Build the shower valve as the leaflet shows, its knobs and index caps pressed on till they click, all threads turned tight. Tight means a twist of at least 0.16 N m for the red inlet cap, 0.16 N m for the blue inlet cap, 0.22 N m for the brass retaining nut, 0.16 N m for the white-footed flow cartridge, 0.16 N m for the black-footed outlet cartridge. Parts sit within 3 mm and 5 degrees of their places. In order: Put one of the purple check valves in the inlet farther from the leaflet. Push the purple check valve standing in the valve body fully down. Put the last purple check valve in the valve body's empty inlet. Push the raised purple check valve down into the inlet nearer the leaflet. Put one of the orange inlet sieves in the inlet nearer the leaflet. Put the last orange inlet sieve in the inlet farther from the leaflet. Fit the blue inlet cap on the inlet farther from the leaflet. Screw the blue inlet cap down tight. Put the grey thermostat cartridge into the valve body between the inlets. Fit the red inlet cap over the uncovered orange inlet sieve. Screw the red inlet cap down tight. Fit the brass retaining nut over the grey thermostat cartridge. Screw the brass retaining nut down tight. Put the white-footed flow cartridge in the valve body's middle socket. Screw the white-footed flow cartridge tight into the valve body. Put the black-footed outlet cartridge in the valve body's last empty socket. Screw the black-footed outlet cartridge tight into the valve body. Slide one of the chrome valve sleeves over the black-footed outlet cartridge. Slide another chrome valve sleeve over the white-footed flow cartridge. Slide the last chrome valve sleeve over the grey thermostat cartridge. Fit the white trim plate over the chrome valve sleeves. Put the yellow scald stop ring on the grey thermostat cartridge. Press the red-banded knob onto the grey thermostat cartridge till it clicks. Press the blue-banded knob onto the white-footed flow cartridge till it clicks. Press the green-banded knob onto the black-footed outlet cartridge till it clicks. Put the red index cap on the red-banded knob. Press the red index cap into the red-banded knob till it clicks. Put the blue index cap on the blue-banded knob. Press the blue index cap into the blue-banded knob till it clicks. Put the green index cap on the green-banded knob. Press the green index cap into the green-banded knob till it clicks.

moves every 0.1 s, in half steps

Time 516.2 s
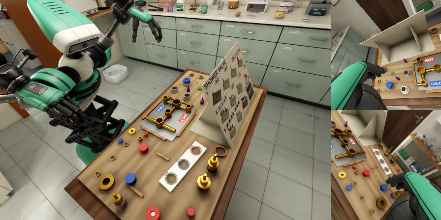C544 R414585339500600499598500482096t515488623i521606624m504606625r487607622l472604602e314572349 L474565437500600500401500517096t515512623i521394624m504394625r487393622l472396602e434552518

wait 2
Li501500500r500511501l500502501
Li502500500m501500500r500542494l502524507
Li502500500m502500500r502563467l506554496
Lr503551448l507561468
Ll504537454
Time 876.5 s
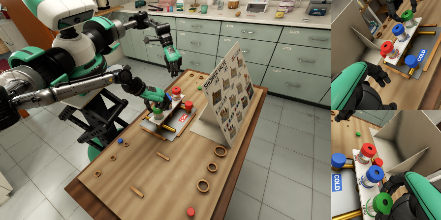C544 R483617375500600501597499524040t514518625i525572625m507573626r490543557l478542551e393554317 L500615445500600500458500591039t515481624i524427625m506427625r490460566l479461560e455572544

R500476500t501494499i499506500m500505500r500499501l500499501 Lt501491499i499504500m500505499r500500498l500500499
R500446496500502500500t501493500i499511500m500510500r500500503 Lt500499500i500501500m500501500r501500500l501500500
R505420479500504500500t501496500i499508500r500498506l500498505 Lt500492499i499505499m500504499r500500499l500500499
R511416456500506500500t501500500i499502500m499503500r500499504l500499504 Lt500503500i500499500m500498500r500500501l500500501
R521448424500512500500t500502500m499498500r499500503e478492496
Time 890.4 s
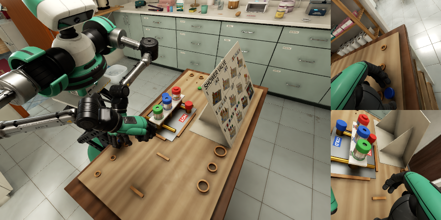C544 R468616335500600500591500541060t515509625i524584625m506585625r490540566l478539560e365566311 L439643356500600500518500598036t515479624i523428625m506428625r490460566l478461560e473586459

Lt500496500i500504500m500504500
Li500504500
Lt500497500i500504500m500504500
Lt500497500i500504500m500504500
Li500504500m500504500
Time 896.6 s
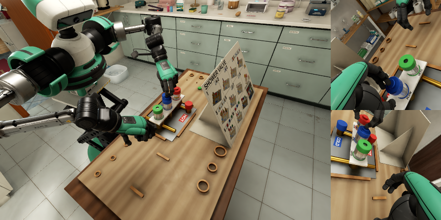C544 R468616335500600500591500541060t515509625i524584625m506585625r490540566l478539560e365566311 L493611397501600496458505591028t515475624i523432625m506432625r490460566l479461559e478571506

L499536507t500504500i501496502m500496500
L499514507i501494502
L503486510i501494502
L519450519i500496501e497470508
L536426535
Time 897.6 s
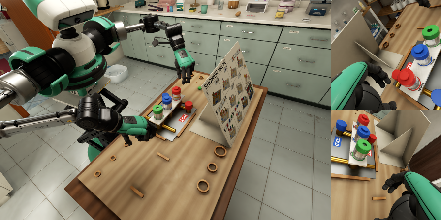C544 R468616335500600500591500541060t515509625i524584625m506585625r490540566l478539560e365566311 L515610420500600500458500591036t515479624i524428625m506428625r490460566l479461559e474571518

L575564574e484524533
L573564575e485526528
L575564574e488524520
L573564570e492524511
L565562563e496522505
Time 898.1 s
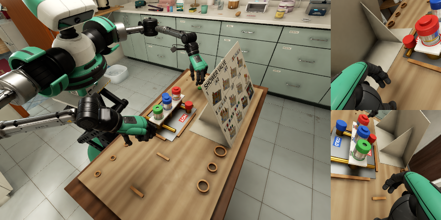C544 R468616335500600500591500541060t515509625i524584625m506585625r490540566l478539560e365566311 L535628439500600500458500591036t515479624i524428625m506428625r490460566l479461559e471578524

L548554549
L532542531
L515524515
hold
hold
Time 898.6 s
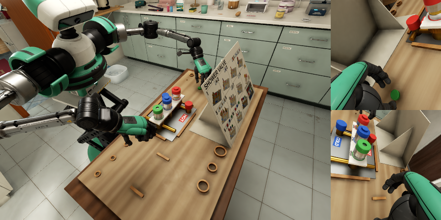C544 R468616335500600500591500541060t515509625i524584625m506585625r490540566l478539560e365566311 L540635445500600500458500591036t515479624i524428625m506428625r490460566l479461559e471581524

hold
L500518500
L500536500
L500538500
L500526500
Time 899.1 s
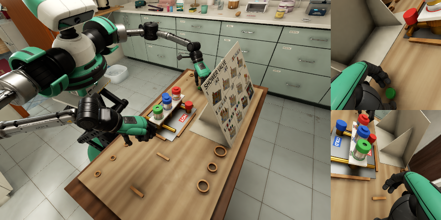C544 R468616335500600500591500541060t515509625i524584625m506585625r490540566l478539560e365566311 L541642445500600500458500591036t515479624i524428625m506428625r490460566l479461559e471583523

L500514500
hold
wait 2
Lt500495500i500505500m500505500
hold
Lt500495500i500505500m500505500
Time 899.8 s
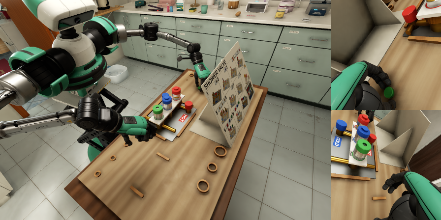C544 R468616335500600500591500541060t515509625i524584625m506585625r490540566l478539560e365566311 L541643445500600500458500591029t515475624i524431625m506432625r490460566l479461559e471584523

Lt500496500i500505500m500505500
Lt500496500i500505500m500505500
Lt500496500i500505500m500505500
Lt500496500i500506500m500505500
Lt500498500i500501500m500501500
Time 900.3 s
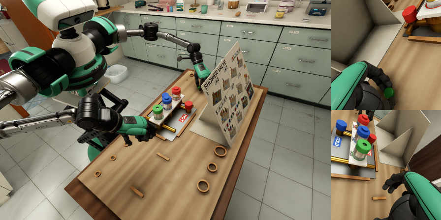C544 R468616335500600500591500541060t515509625i524584625m506585625r490540566l478539560e365566311 L541643445500600500458500591019t515471625i524437626m506437625r490460566l479461559e471584523

Lt500494498i499503499m500502499r500500499l500499499
Lt501489497i499504498m500503498r500500497l500500498
L497490495500502500500t501488497i499505498m500505498l501500497
L494470485500504500500t501488497i499507498m500506498r500500497l501500497
L489452461500504500500r500500497
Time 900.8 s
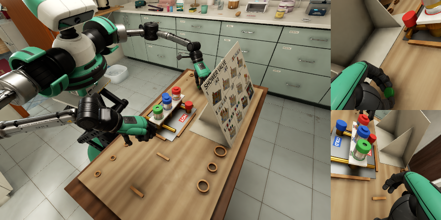C544 R468616335500600500591500541060t515509625i524584625m506585625r490540566l478539560e365566311 L540639443500600500459500591017t515470624i524438625m506438625r490460562l479461556e471583523

L480442436r500500497l500500497e516476474
L473438413r500500497e521472462
L469436401e522474452
L463442400r500499497l500499498e522478448
L457440401e520474447
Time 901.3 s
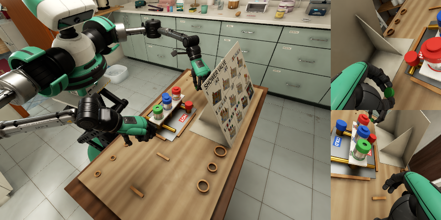C544 R468616335500600500591500541060t515509625i524584625m506585625r490540566l478539560e365566311 L532623419500600500460500591017t515470624i524438626m506438625r490460558l479460553e476577512

L447442406e515474451
L438440411497498499500r499499499l500499499e513472455
L427444416e511472456
L419446423e507470458
L414448430r500499499l500499499
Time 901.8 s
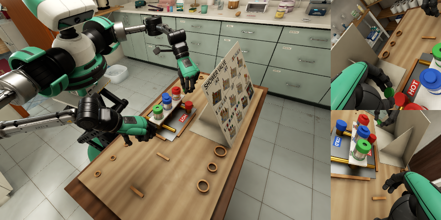C544 R468616335500600500591500541060t515509625i524584625m506585625r490540566l478539560e365566311 L513608396500600500459500591017t515470624i524438626m506438625r490459557l478459552e480569500

L408448435
L404456437500498500500
L401462436
L407488443e498474449
L424522454e498490458
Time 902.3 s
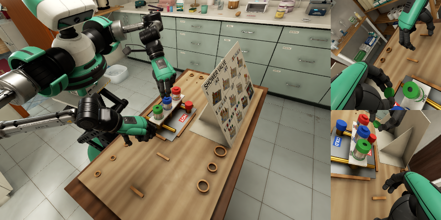C544 R468616335500600500591500541060t515509625i524584625m506585625r490540566l478539560e365566311 L489600380501600500458500591017t515470624i524438626m506438625r490458556l478458551e480562488

L448546469
L475550486
L492538497
hold
L500502500
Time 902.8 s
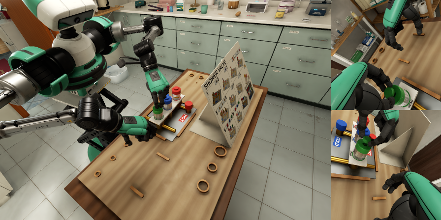C544 R468616335500600500591500541060t515509625i524584625m506585625r490540566l478539560e365566311 L483609377500600500458500591017t515470624i524438626m506438625r490458556l478458551e480565484

hold
hold
L500506500
L500512500
L500516500
L500514500
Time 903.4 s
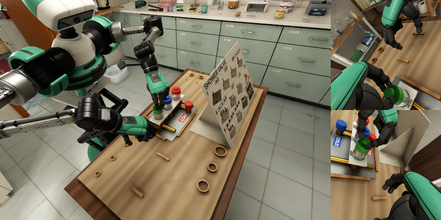C544 R468616335500600500591500541060t515509625i524584625m506585625r490540566l478539560e365566311 L484612376500600500458500591017t515470624i524438626m506438625r490458556l478458551e480566484

hold
hold
Lt501491498i499505499m500504498r500499500
L500502500500498500500t500497499i500502499m500501499
Lt500501500i500499500m500499500r500501500
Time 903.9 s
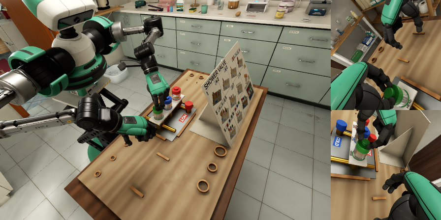C544 R468616335500600500591500541060t515509625i524584625m506585625r490540566l478539560e365566311 L484612376500600499458501591017t515471625i524438626m506438625r490457556l478458551e480567484

Lt500501500i500498500r500501500
Lt500501500i500497500m500498500
L501500502500498500500t500502500i500496500m500497500
L501486502500500500500t500504499i500493500m500494500r500500501l500501501
L499470503500502500500t500503500m500493501r500502503
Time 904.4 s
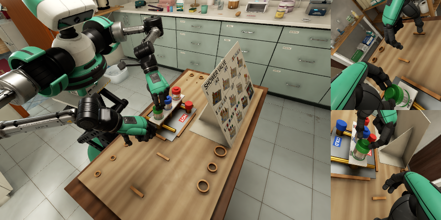C544 R468616335500600500591500541060t515509625i524584625m506585625r490540566l478539560e365566311 L484611377500600499457501590025t515474624i524434625m506435625r490458556l478459551e480567484

L498472514t500501500i500497500m500497500r500501506l501502505
L498486526l501501504
L499498528i500501500r500500503l501502504
L499504521503502501500r500500502l500500504
L498514510r500500502l500500504
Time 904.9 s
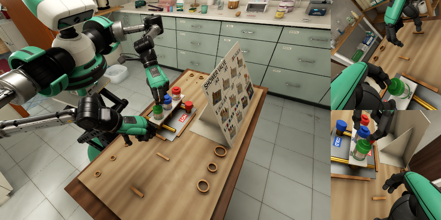C544 R468616335500600500591500541060t515509625i524584625m506585625r490540566l478539560e365566311 L483608382500600500458500591029t515475624i524432625m506431625r490460563l479461558e480566489

L497520504r500500502
L497522504r500500502e501504506
L499526507r500500502e501504506
L500534509i500499501
L499542507
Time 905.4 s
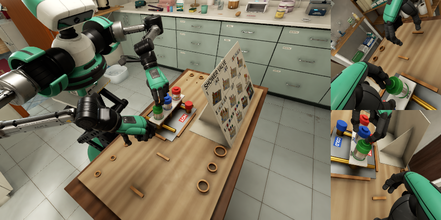C544 R468616335500600500591500541060t515509625i524584625m506585625r490540566l478539560e365566311 L483611382501600497459503591029t515475624i524431625m506431625r490460566l479461560e480566490

L499542507
hold
Li500500502
hold
L501536506t500503500i500496502m500497500
L501516506t500509500i500489502m500491500
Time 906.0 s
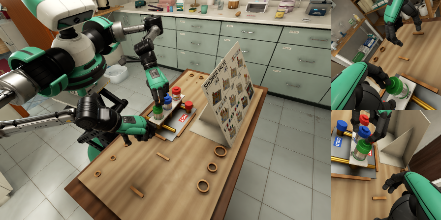C544 R468616336500600500591500541060t515509625i524584625m506585625r490540566l478539560e365566311 L483610382501600496458504591031t515477625i524431625m506430625r490460566l479461560e480567491

L505496513t500514500i499481501m500486500
L527482535t500513500i499479500m500488500
L553476563t500508500i499482499
L563482582i500498499m500497500e489494574
L568494591i501505500
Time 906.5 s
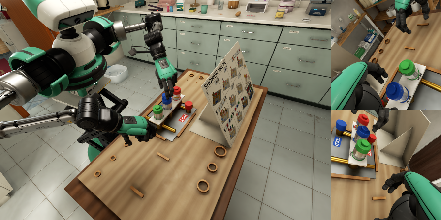C544 R468616335500600500591500541060t515509625i524584625m506585625r490540566l478539560e365566311 L492607394500600500458500591063t515491625i523409626m506416625r490460566l479461560e479566501

L569502590i501507500
L571508589
L573508588500498500500
L570510587e476508558
L564514584e478506548
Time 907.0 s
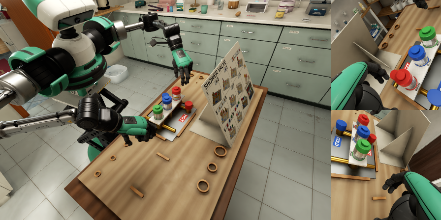C544 R468616335500600500591500541060t515509625i524584625m506585625r490540566l478539560e365566311 L512609421500600499458500591060t515491625i524415626m506416625r490460566l479461560e473569520

L557520574e481510537
L541530553e486514525
L526534532e493512513
L512522514
hold
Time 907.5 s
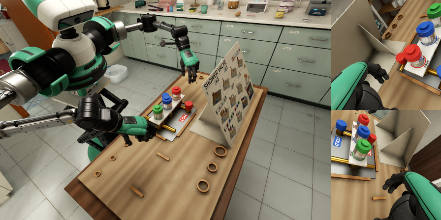C544 R468616335500600500591500541060t515509625i524584625m506585625r490540566l478539560e365566311 L521615431500600500458500591060t515491625i524415626m506416625r490460566l479461560e470572526

L500500500
hold
hold
hold
hold
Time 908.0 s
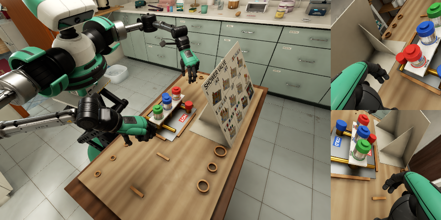C544 R468616335500600500591500541060t515509625i524584625m506585625r490540566l478539560e365566311 L521615431500600500458500591060t515491625i524415626m506416625r490460566l479461560e470572526

hold
hold
hold
hold
hold
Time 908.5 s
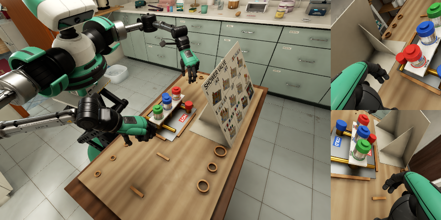C544 R468616335500600500591500541060t515509625i524584625m506585625r490540566l478539560e365566311 L521615431500600500458500591060t515491625i524415626m506416625r490460566l479461560e470572526

done
